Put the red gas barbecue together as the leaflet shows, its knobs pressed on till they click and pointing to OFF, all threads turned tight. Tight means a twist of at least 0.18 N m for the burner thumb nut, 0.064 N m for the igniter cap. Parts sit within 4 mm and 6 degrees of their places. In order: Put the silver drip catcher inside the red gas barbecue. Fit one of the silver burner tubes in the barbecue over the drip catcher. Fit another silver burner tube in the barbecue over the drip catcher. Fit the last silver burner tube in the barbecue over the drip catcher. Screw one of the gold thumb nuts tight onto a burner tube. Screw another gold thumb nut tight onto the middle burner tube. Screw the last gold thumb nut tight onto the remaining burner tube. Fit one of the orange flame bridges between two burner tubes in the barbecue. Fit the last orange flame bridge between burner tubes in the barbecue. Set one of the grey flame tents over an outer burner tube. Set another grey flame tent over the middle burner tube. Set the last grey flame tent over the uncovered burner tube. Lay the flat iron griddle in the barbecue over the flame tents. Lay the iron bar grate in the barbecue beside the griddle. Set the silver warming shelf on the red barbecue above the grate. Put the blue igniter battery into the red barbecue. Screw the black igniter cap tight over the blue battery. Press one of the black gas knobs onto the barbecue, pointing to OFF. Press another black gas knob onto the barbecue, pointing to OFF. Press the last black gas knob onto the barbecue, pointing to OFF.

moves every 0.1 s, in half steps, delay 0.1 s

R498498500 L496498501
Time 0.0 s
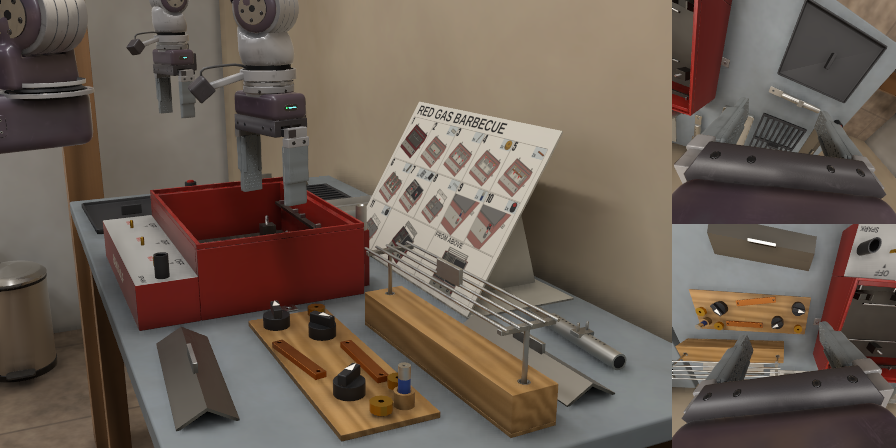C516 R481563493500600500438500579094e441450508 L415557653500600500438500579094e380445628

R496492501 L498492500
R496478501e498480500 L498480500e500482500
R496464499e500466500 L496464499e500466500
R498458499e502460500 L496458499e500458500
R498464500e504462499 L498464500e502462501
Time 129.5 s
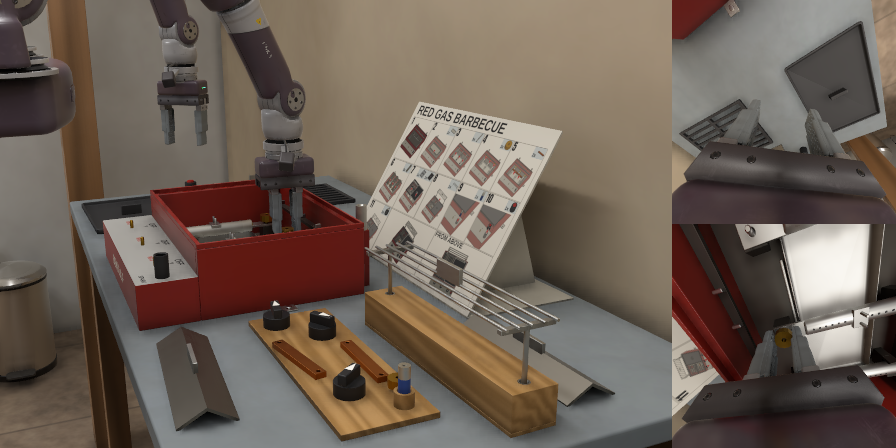C516 R477600577501600500402501479024e449486545 L418573656500600500404500527064e398456627

R500498500502614500500
R500498500502616500500
R500498500502616500500
R500498500502614500500
R500498500502614500500
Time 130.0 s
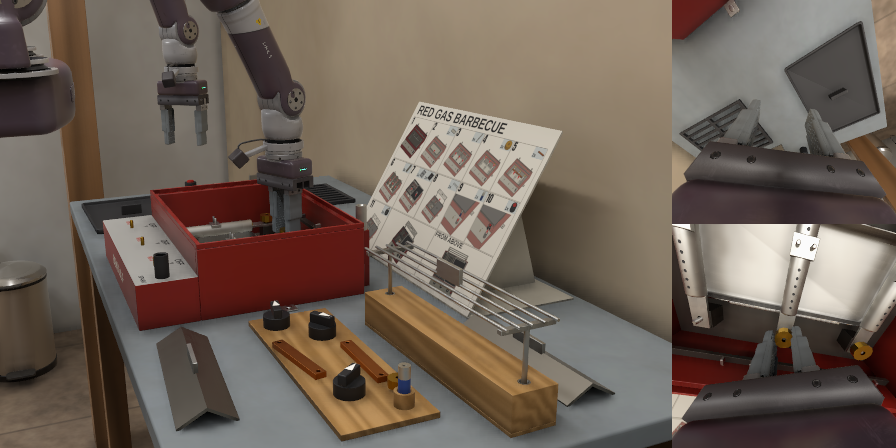C516 R477600577501600500437500577024e449487546 L418573656500600500404500527064e398456627

R500498498502616500500
R500498498502616500500
R500498498502616500500
R500498498502616500500
R500498498501614498500
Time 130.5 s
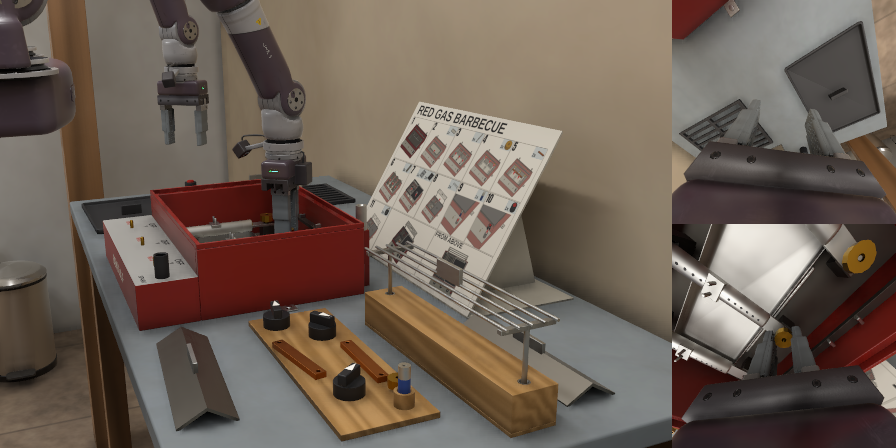C516 R477600577500600500540500592024e449487546 L418573656500600500404500527064e398456627

R500498498501614498500
R500498498502616500500
R500498498502610500500
R500498498502582500500
R500498498502554500500
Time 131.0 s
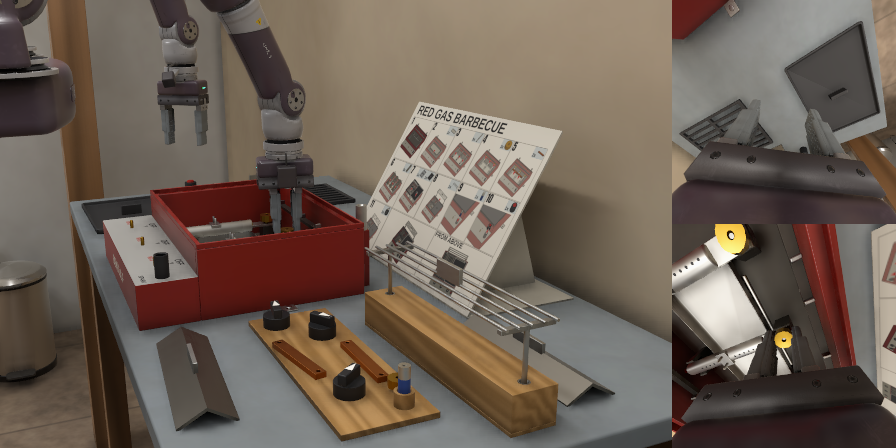C516 R477600577501600500600499509024e449487546 L418573656500600500404500527064e398456627

R500498498500540500500
R500498498500538500500
R500498498501538498500
R500498498501536498500
R500498498500522500500
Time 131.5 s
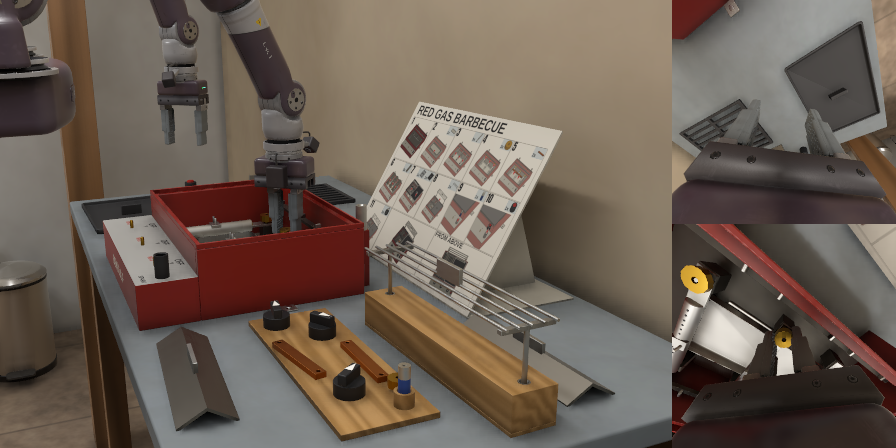C516 R477600577501600500594499466024e449487545 L418573656500600500404500527064e398456627

R500496498500500500510
R500494498500452500508
R500492498500408500500
R497494497500388500500
R497498497498386500500
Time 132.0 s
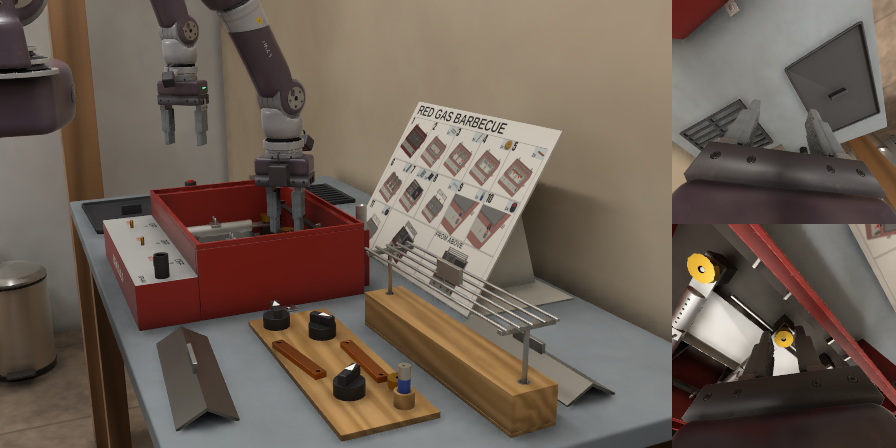C516 R477599577501600500600499491032e448486545 L418573656500600500404500527064e398456627

R500498498498384500500
R500498498500384500500
R499498496500386500500
R499498496500386500500
R500498498500384500500
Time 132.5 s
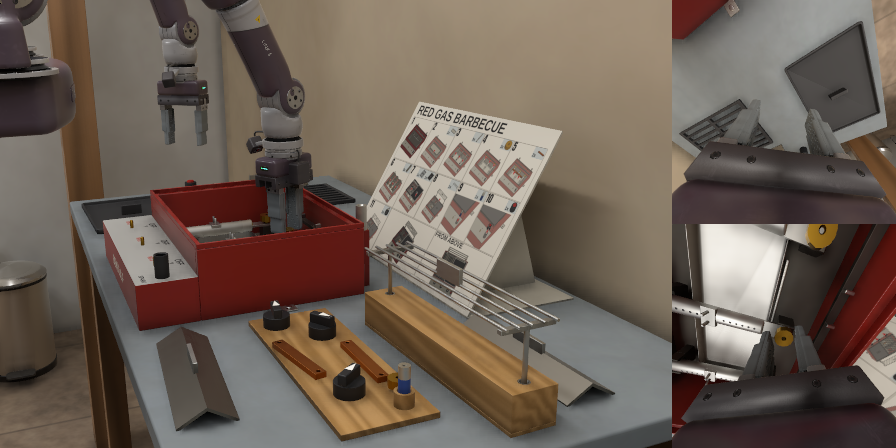C516 R477599577501600500554499584032e448486545 L418573656500600500404500527064e398456627

R500498498498384500500
R500498498498384500500
R498498499500386500500
R497498497500386500500
R499498496500384500500
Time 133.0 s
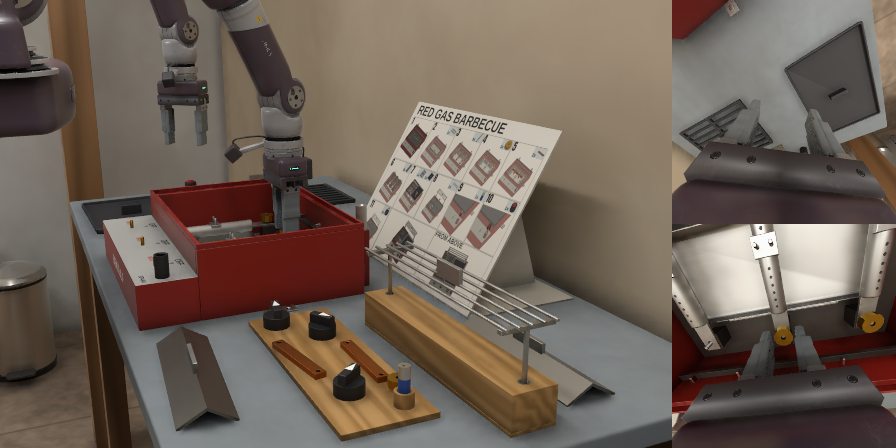C516 R477599577501600500450500586032e448486545 L418573656500600500404500527064e398456627

R500498498500384500500
R500498498498386500500
R500498498498386499500
R500500498500384500500
R497500497500384500500
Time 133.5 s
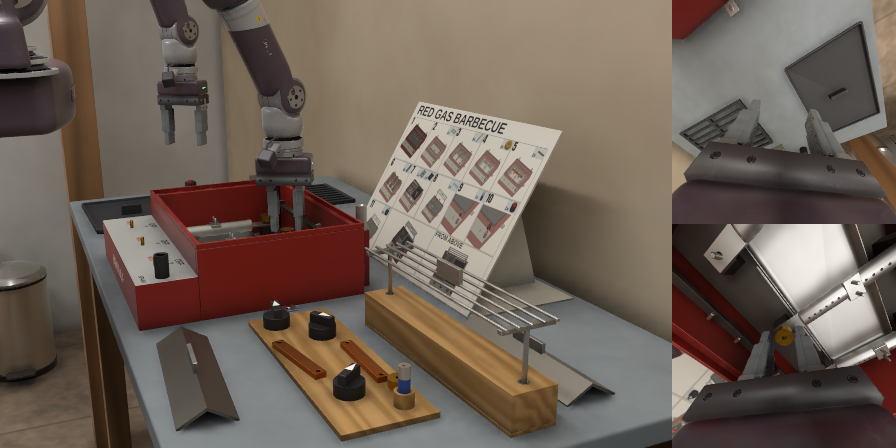C516 R477599577501600500400501495032e448486546 L418573656500600500404500527064e398456627

R499498496500386500500
R500498498500386500500
R500498498500384500500
R498500499500384498500
R498502499500386498500
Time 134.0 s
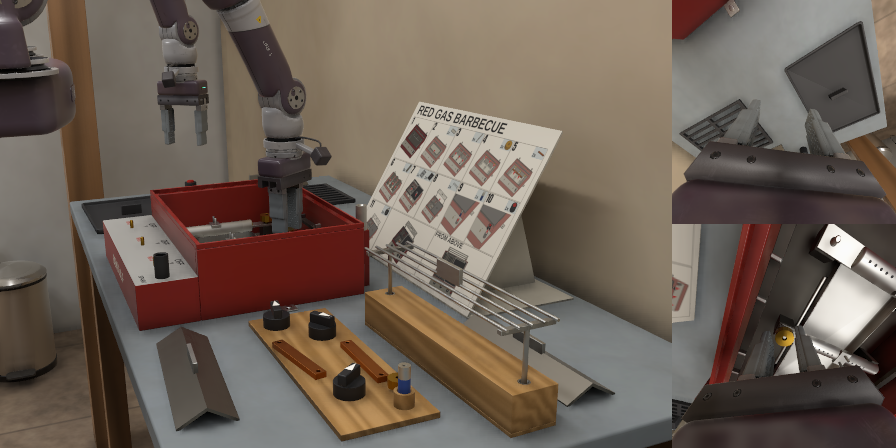C516 R477599577500600500459501409032e449486545 L418573656500600500404500527064e398456627

R499502496500386500500
R499502496500392500500
R500502498500432500500
hold
hold
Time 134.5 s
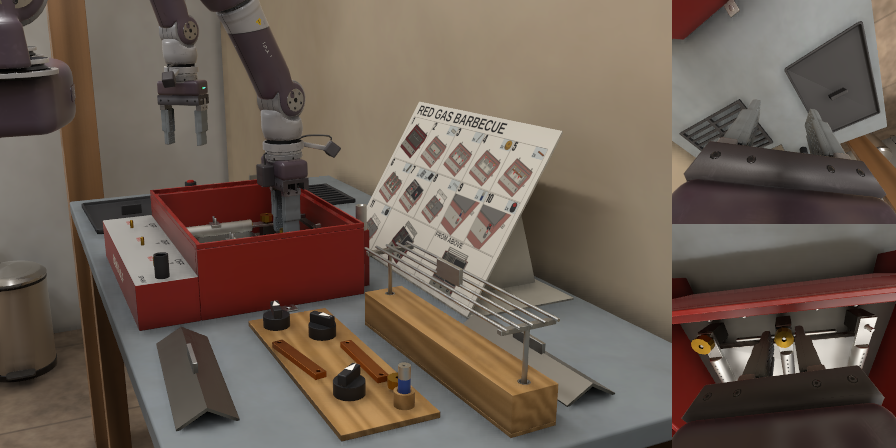C516 R477600577501600500550500413032e449487546 L418573656500600500404500527064e398456627

hold
R499498496500548500489
R499498496500598500500
R500498498502614500500
R500498498502614500500
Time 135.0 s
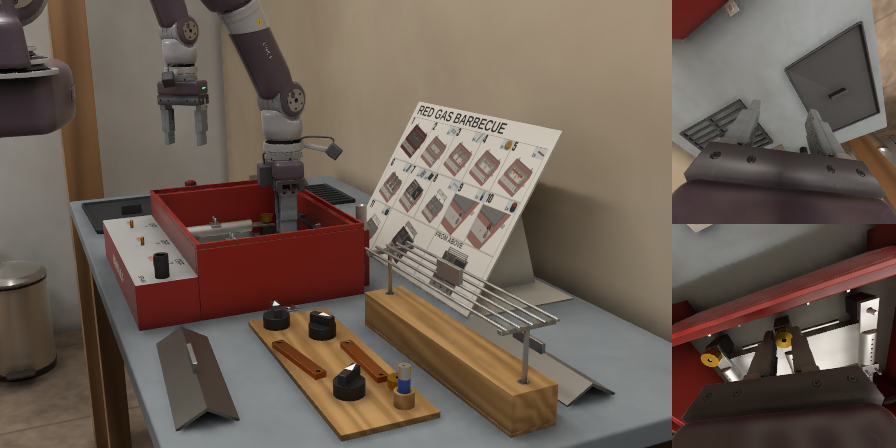C516 R477600577501600500517500401024e449487546 L418573656500600500404500527064e398456627

R500498498500616500500
R500498498500616500500
R500498498502616500500
R500498498502614500500
R500498500502614500500
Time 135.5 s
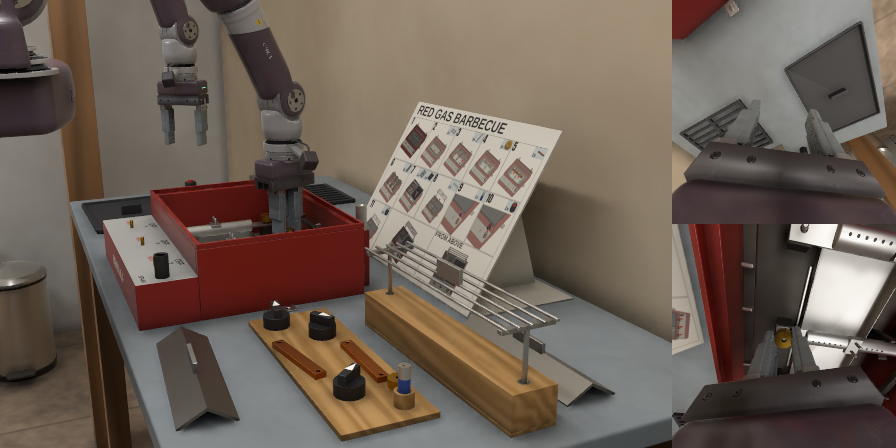C516 R477600577501600500420501440024e449487546 L418573656500600500404500527064e398456627

R500498500502610500500
R500498500502584500500
R500498500502554500500
R500498500500540500500
R500498500500538500500
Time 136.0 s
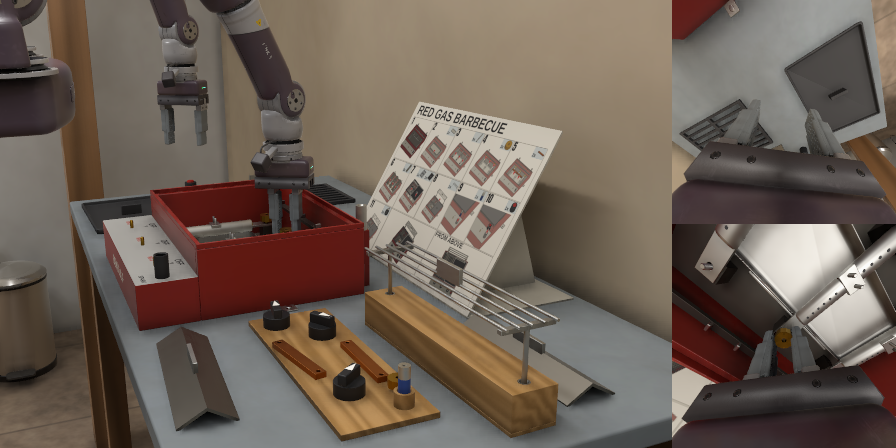C516 R477600577501600500402501521024e449487546 L418573656500600500404500527064e398456627

R500498500502538500500
R500498500502542500500
R500498500502570500500
R500498500502598500500
R500496500502612500500
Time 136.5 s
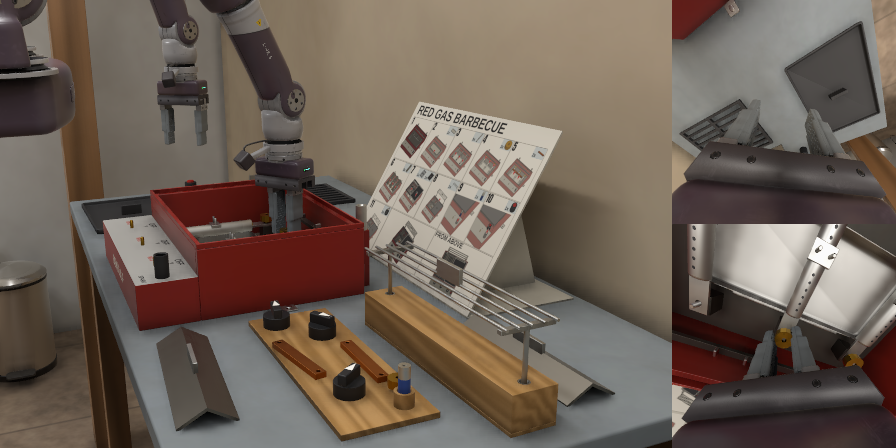C516 R477600577500600500422500563024e449487546 L418573656500600500404500527064e398456627

R500496500502614500500
R500496500501616498500
R500496498501610498500
R500496498502582500500
R500496498502554500500
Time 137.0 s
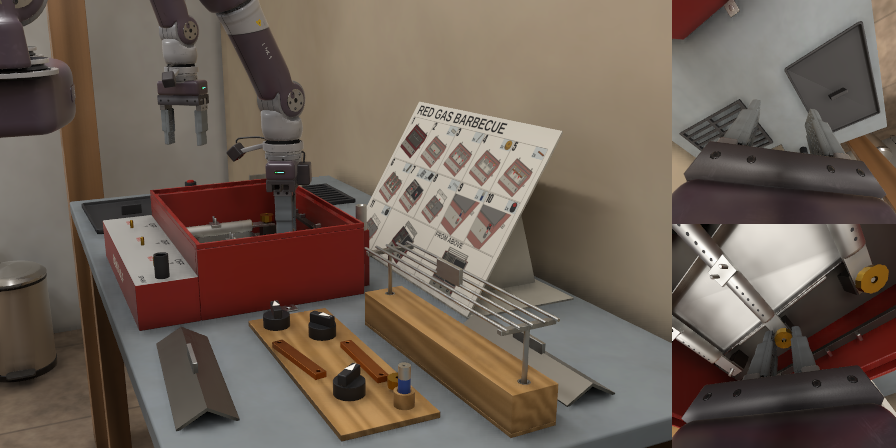C516 R477600577501600500517500599024e448487546 L418573656500600500404500527064e398456627

R500496498502542500500
R500496498502538500500
R500496498502536500500
R500496498500542500500
R500496498500570500500
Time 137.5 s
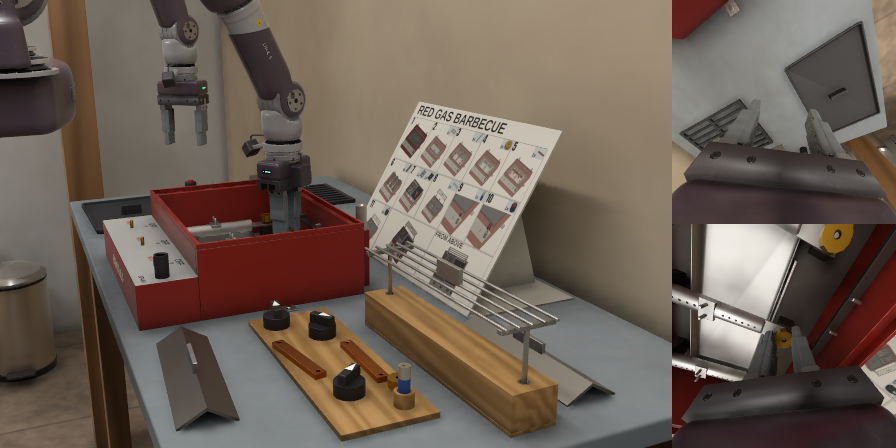C516 R477600577501600500557499582024e449487546 L418573656500600500404500527064e398456627

R500496498502600500500
R500496498502612500500
R500496498501614498500
R500496498501614498500
R500496498502606500500
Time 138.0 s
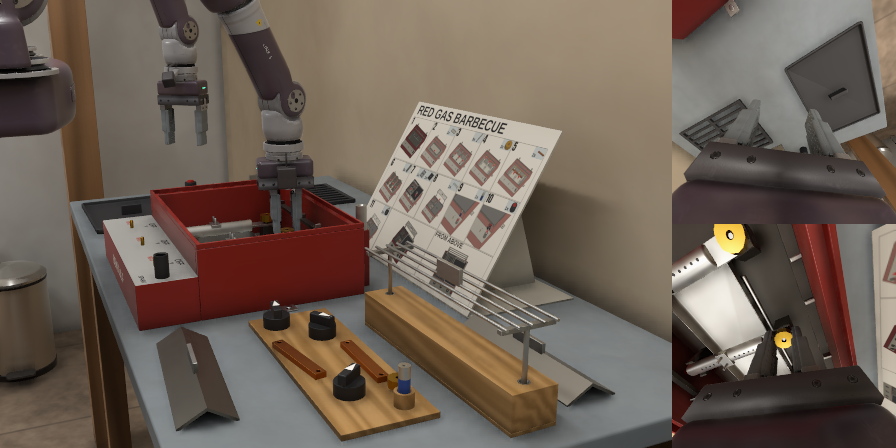C516 R477600577501600500600499507024e449487546 L418573656500600500404500527064e398456627

R500496498500568500500
R500496498500518500510
R500492498500458500508
R500488498500412500500
R497494497500394500500
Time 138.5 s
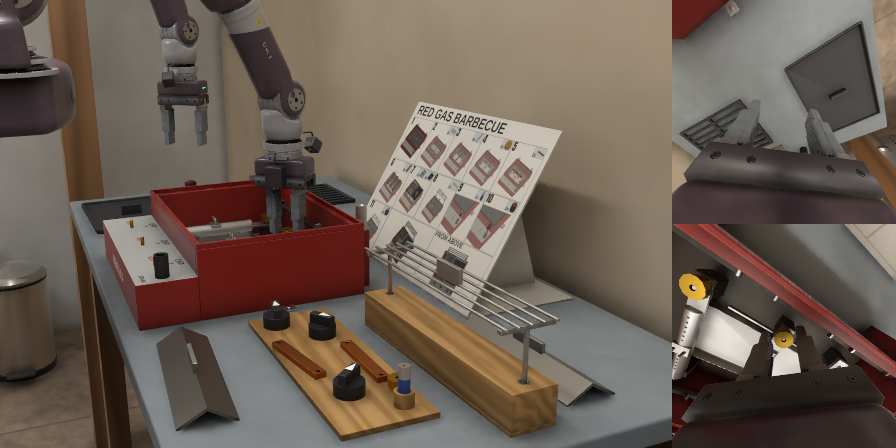C516 R477599577501600500595499470034e449486546 L418573656500600500404500527064e398456627

R497498497500392500500
R500498498498390500500
R500498498498390500500
R499498496500392500500
R497498497500392500500
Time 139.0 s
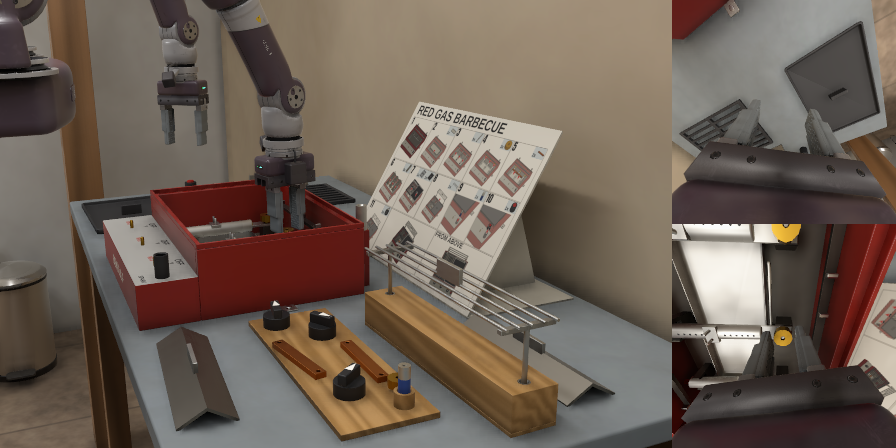C516 R477599577501600500575499566032e448486546 L418573656500600500404500527064e398456627

R500498498500390500500
R500498498500390500500
R499498496498392500500
R500498498498390500500
R500498498500390500500
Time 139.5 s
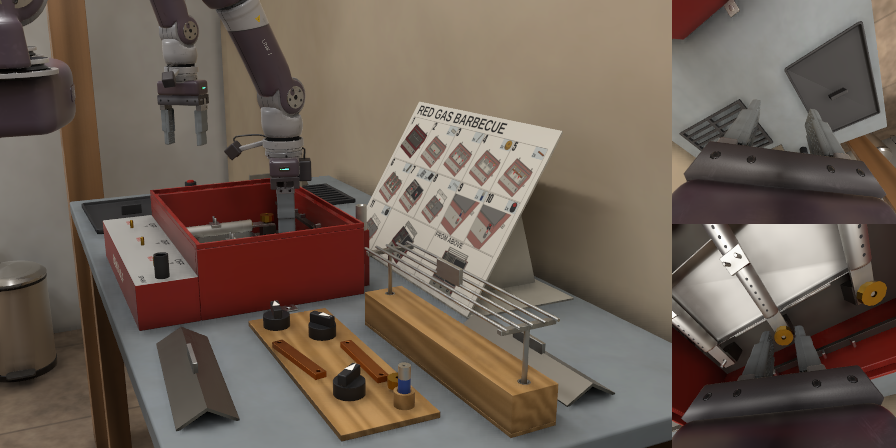C516 R477599577501600500481500598032e448485545 L418573656500600500404500527064e398456627

R497500497500392500500
R497500497500392500500
R500498498500390500500
R500498498498390500500
R500498498498392499500
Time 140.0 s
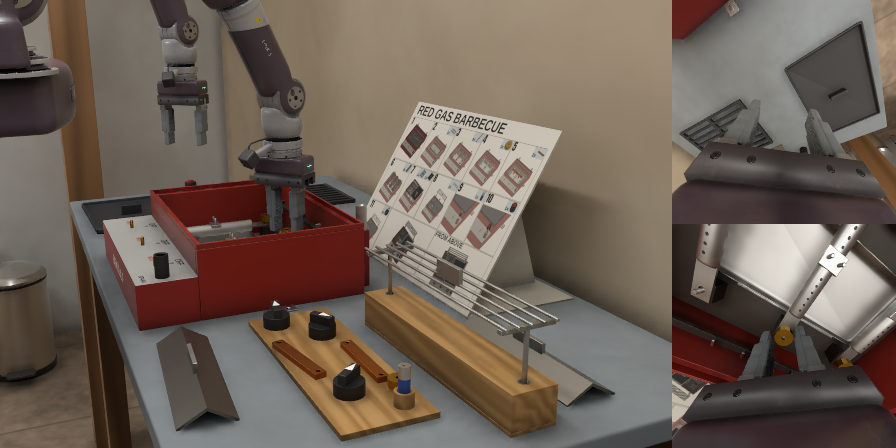C516 R477599577501600501406500533032e449486545 L418573656500600500404500527064e398456627

R500500498500392500500
R497502497500390500500
R499504496500390500500
R500502498500400500500
R500500498500438500500
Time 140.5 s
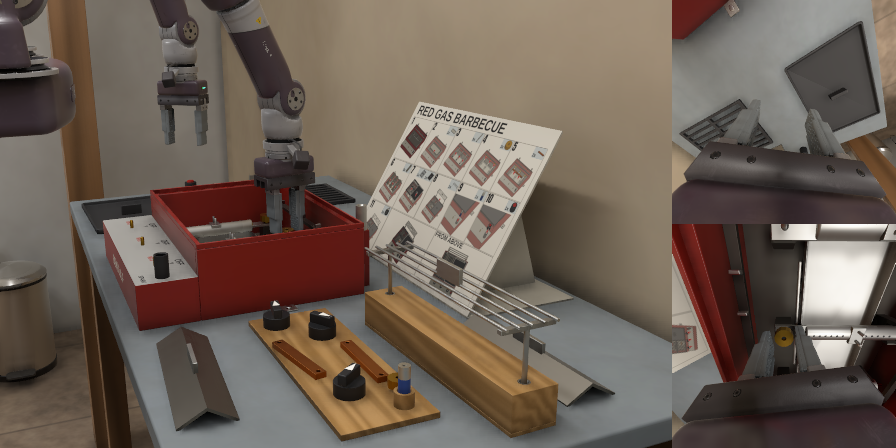C516 R477600577501600500424501435032e449486546 L418573656500600500404500527064e398456627

R498498499500478500500
hold
hold
R499498496502546500489
R499498496502592500500
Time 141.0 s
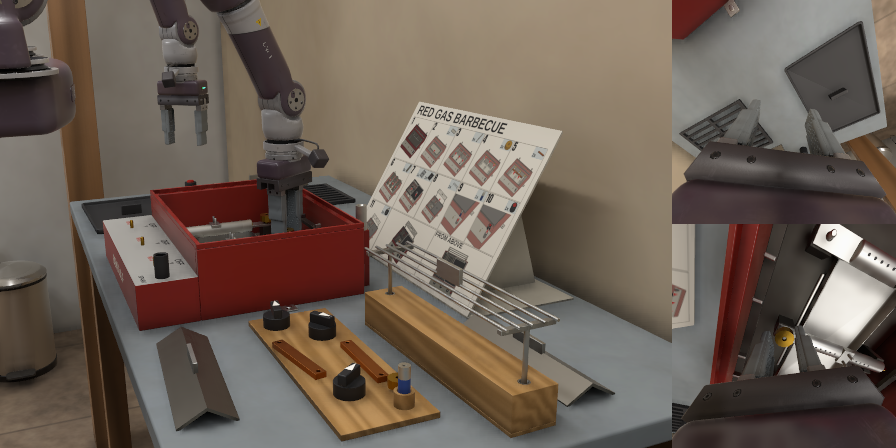C516 R477600577500600500444500417032e449487546 L418573656500600500404500527064e398456627

R500498498500608500500
R500498498500610500500
R500498498500610500500
R500498498502610500500
R500498498502608500500
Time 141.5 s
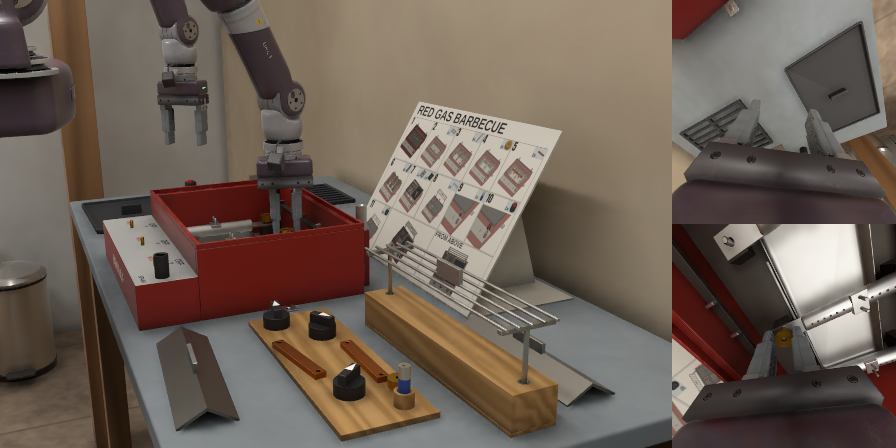C516 R477600577501600500400501499025e449487546 L418573656500600500404500527064e398456627

R500498498500608500500
R500498498500610500500
R500498498502610500500
R500498498502608500500
R500498498502608500500
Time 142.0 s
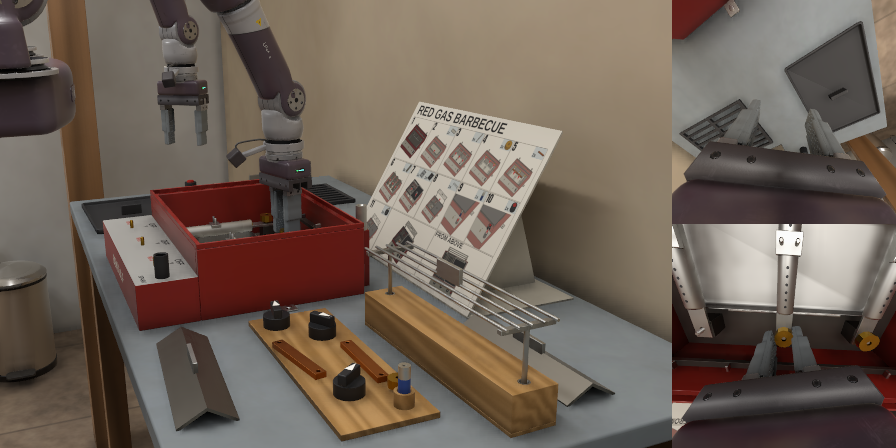C516 R477600577501600500448500585025e449487546 L418573656500600500404500527064e398456627

R500498498502610500500
R500498498502610500500
R500498498502608500500
R500498498502610500500
R500498498500486500500
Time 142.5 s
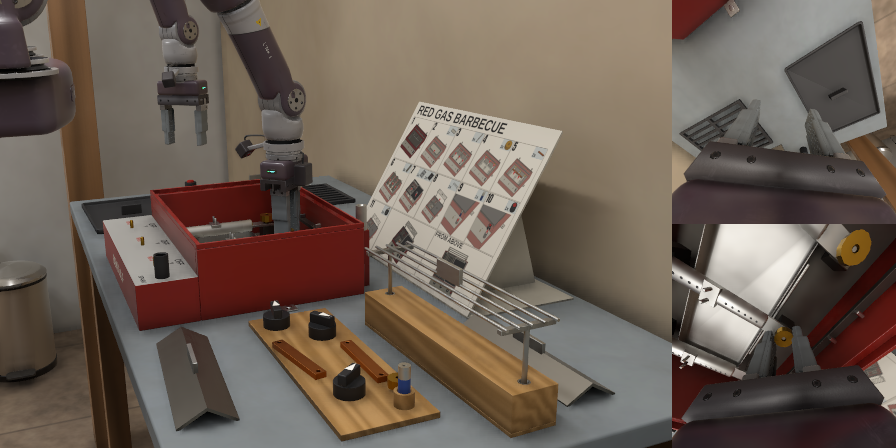C516 R477600577501600500555500583025e449487546 L418573656500600500404500527064e398456627

hold
hold
hold
hold
R500498498500502500490
R500498498500506500500
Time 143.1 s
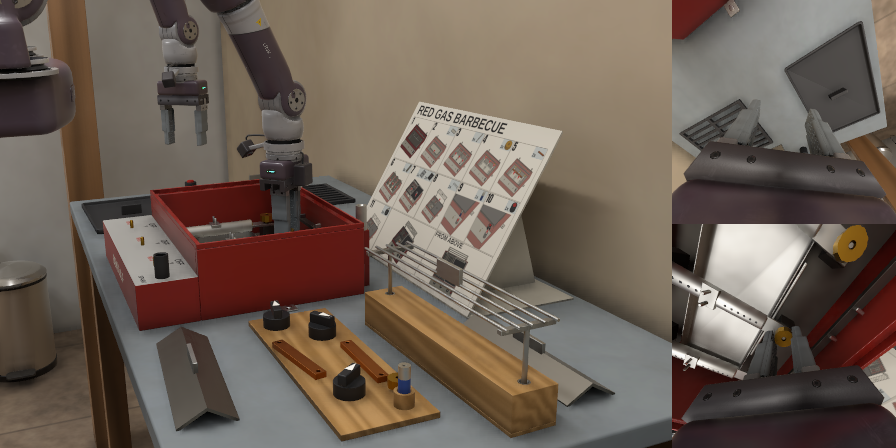C516 R477600577501600500541500591024e449487546 L418573656500600500404500527064e398456627

R498498499500516500500
R498498499500526500500
R498498499500532500500
R500498498500530500500
R500498498502518500500
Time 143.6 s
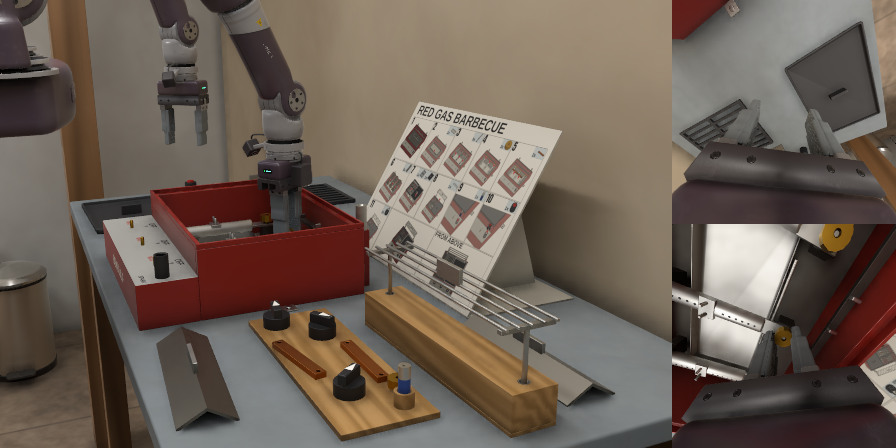C516 R477600577500600500556500583023e449487546 L418573656500600500404500527064e398456627

hold
R500498498500502500500
hold
hold
R498498499500514500500
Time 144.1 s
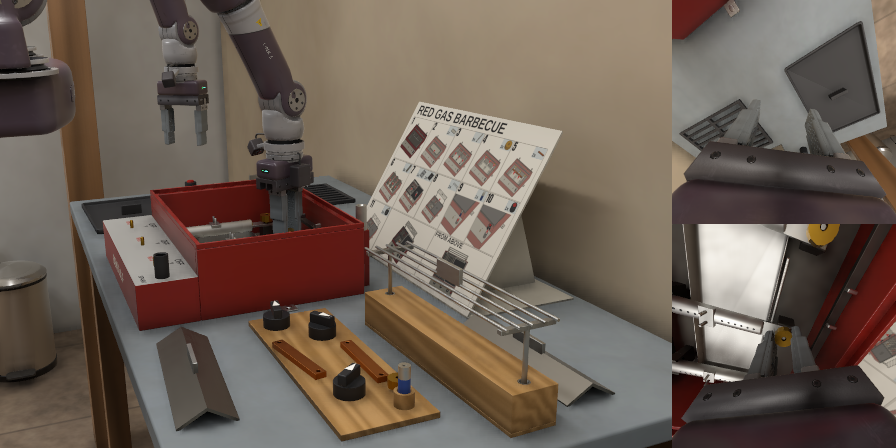C516 R477600577500600500563500578023e449487546 L418573656500600500404500527064e398456627

R498498499500528500500
R500498498500532500500
R500498498502530500500
R500498498502520500500
hold
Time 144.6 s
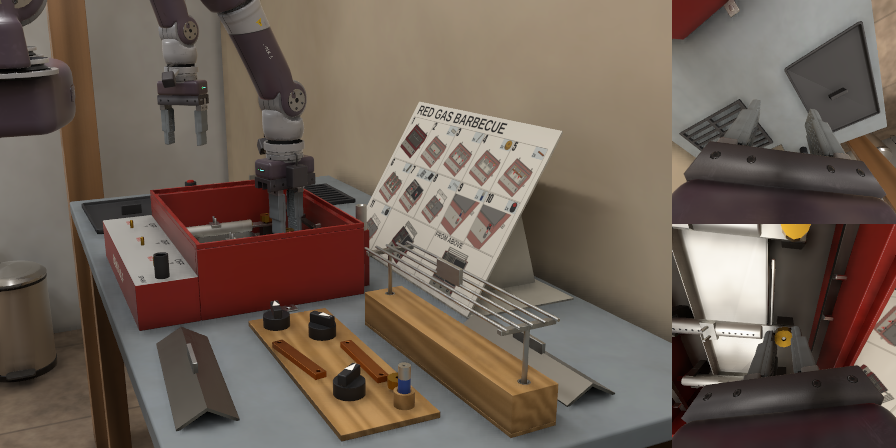C516 R477600577500600500579500562023e449487545 L418573656500600500404500527064e398456627

hold
R500498498500502498510
hold
R500498498500502500500
hold
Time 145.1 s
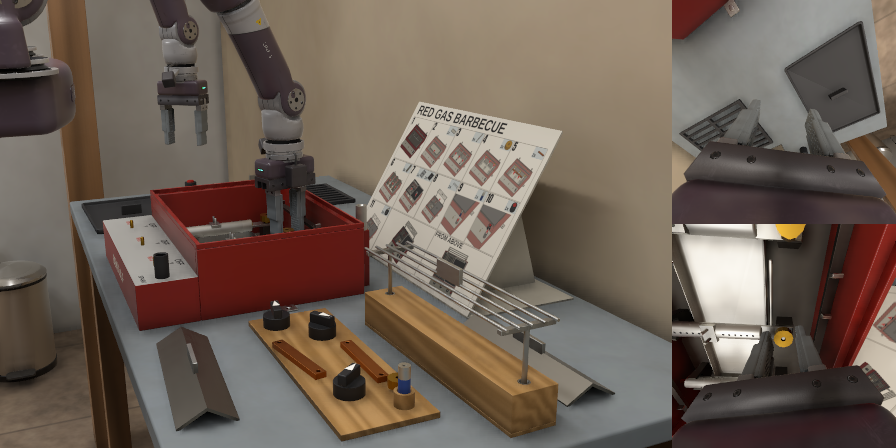C516 R477600577501600500580499560033e449487546 L418573656500600500404500527064e398456627

R497494497
R497476497
R500454498
R500438498
R499430494500500502531
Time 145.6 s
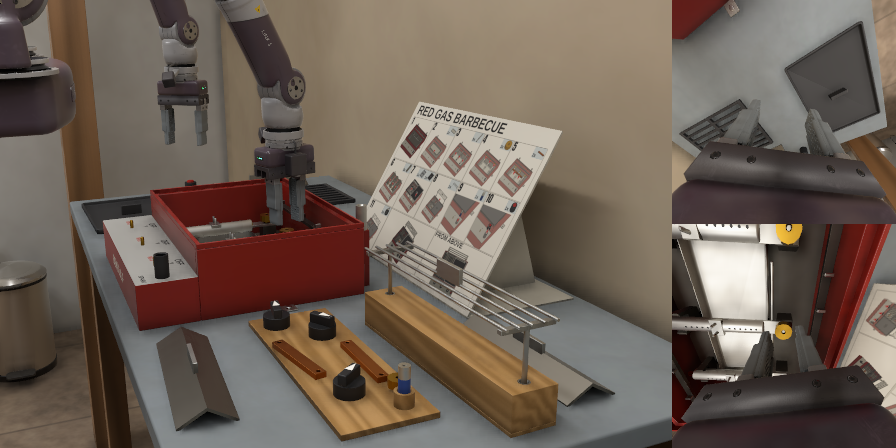C516 R477593577501600500580499560033e448482545 L418573656500600500404500527064e398456627

R504428481
R511432458
R523452425500502500500
R531476396500504500500
R536490383498506500500
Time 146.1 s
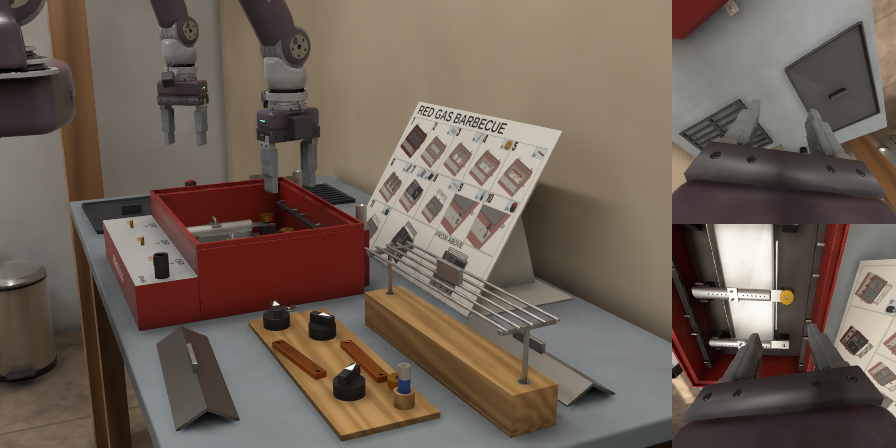C516 R480577565500600501580499559064e448466537 L418573656500600500404500527064e398456627

R535496381498508500500
R535496381498508500500
R535496381498508500500
R535496379498510500500
R535496379500510500500
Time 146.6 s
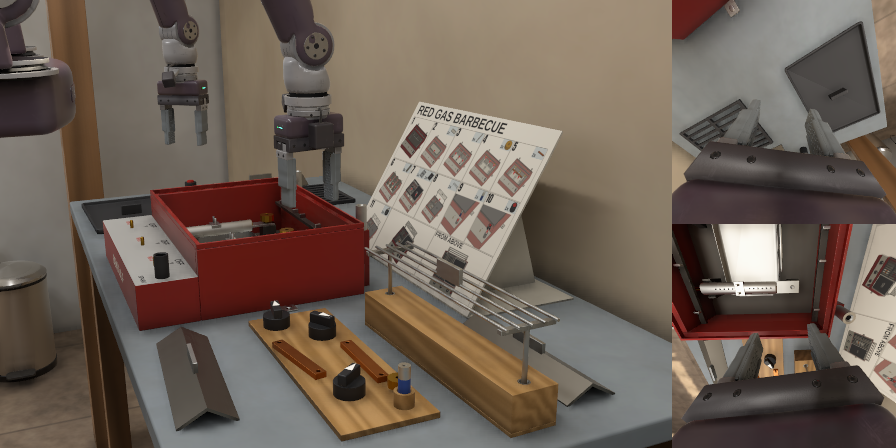C516 R491576533500600501585500553064e456460519 L418573656500600500404500527064e398456627

R535498381500510500500
R535498381498510499500
R537496380498510499500
R537496380498510500500
R535500381498508500500
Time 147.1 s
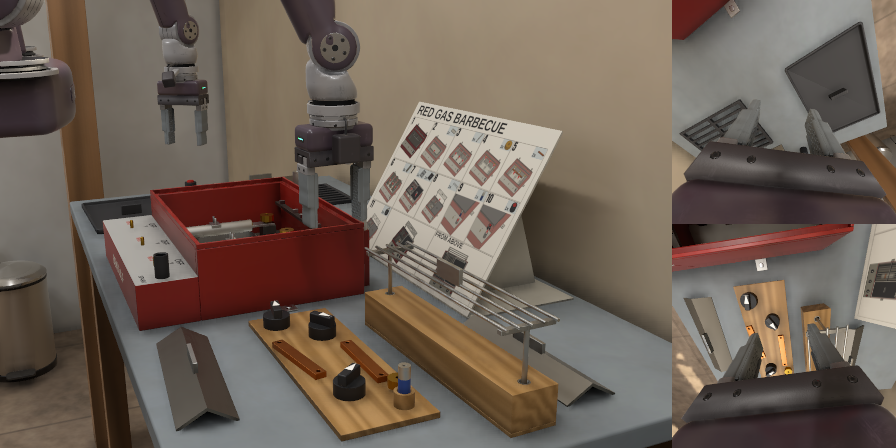C516 R501575502500600501589500545064e462460498 L418573656500600500404500527064e398456627

R535502381498506499500
R535508381498506499500
R535516381
R533532387498504500500
R531548396
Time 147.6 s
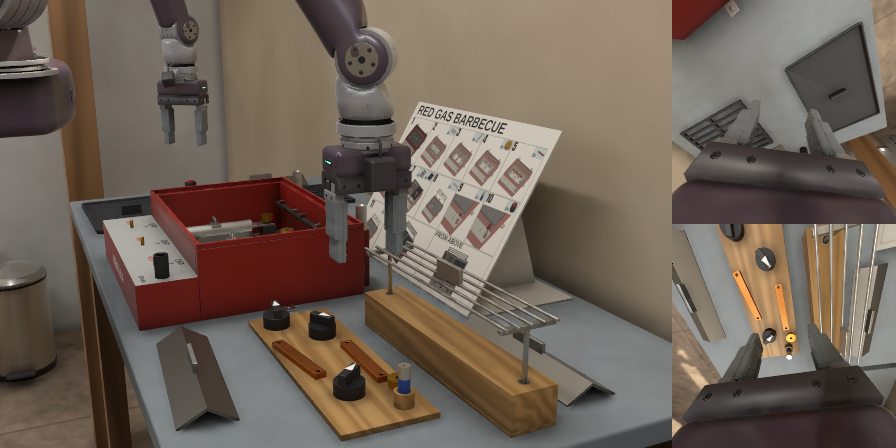C516 R511578470500600501591500540064e466467479 L418573656500600500404500527064e398456627

R524564418
R516574445
R508564471
R500544490
R500520498
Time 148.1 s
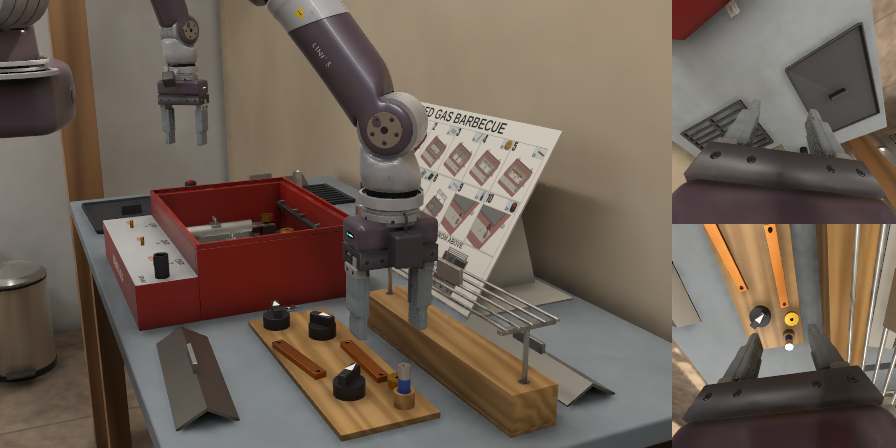C516 R516595454499600501592501540064e470486468 L419573655500600500404500527064e398456627

R498506500
hold
hold
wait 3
R497496503
hold
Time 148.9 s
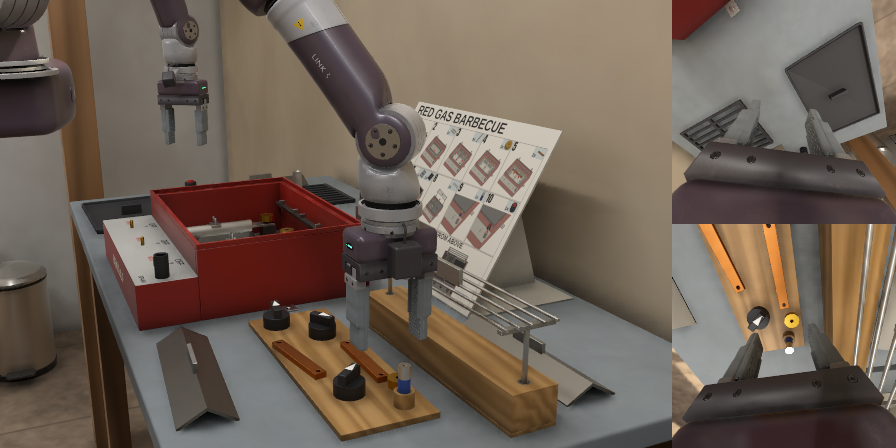C516 R516597454500600500592500540064e470489467 L419573656500600500404500527064e398456627

hold
hold
R505512503500500498478
R512528507
R512542507
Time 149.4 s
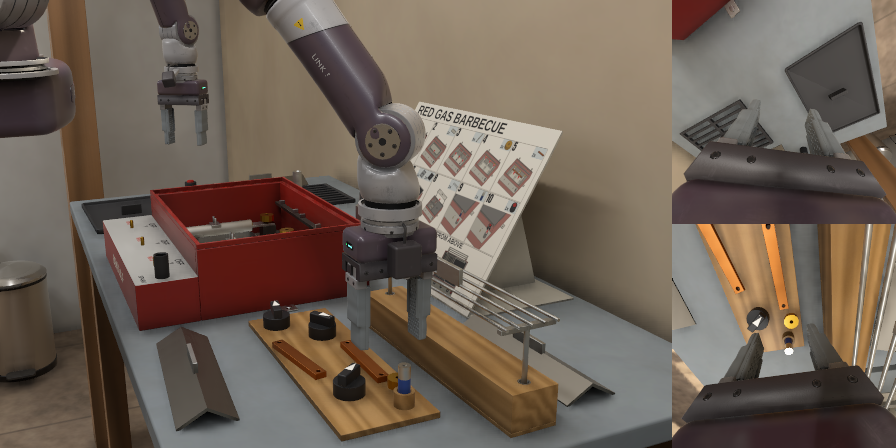C516 R516597455500600500592500540047e470490468 L418573656500600500404500527064e398456627

R508546506
R505542505
R500534502
R498522500
R498510500
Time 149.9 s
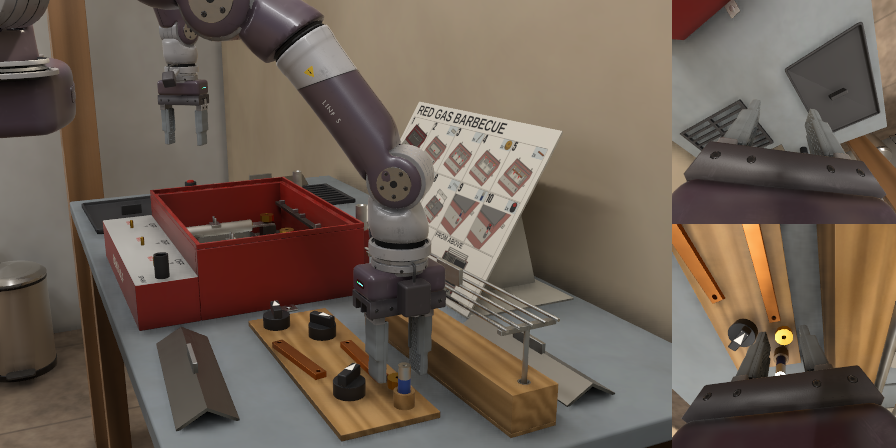C516 R519609456500600500592500540042e472502469 L419573655500600500404500527064e398456627

R498502500
hold
hold
R498498499500500500460
R498498500500500500460
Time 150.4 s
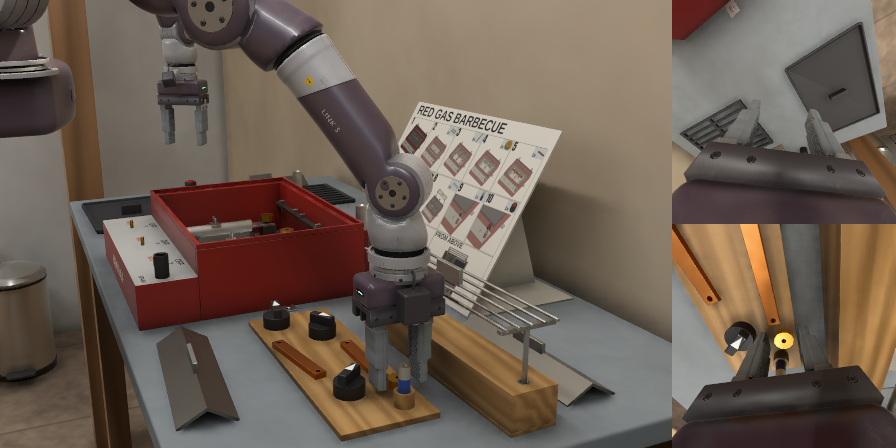C516 R519611456500600500592500540042e471504469 L419573656500600500404500527064e398456627

R498498500500500500460
hold
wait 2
R498474500
R498450500
R497430503500498500500
